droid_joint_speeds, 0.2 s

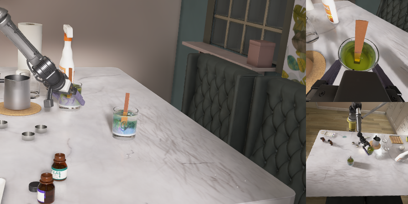R joints -31 18 74 46 93 30 -121, 450 414 57, 25 74 -62, 95 -32 0, 77. Camera 665 -1114 514, 5 96 -28, 100 -2 9

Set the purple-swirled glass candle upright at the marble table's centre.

[-0.24, 0.31, -0.14, -0.24, 0.06, -0.14, 0.14, 0.17]
